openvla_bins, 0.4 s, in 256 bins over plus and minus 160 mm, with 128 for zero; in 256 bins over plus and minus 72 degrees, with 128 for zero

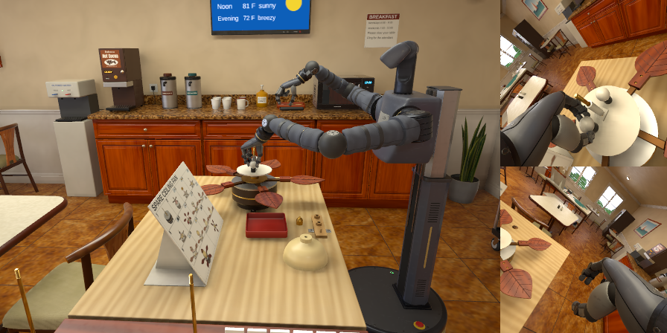R 185 -339 1833, -16 93 33, -99 -17 1, 41, tips 15 19 125, 24 75 125, 6 75 125, -10 40 66, -22 39 60. L 13 -12 1524, 1 95 32, 78 19 -60, 24, tips 17 -26 124, 24 -65 126, 6 -64 125, -10 -42 56, -22 -41 51. Base. Camera 1437, -1 -95 -32

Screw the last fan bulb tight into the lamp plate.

128 128 128 128 128 128 109 128 128 128 128 128 128 128 128 128 128 128 128 128 128 128 127 128 128 128 128 128 73 129 151 135 130 113 132 128 118 131 128 129 128 128 128 128 128 128 128
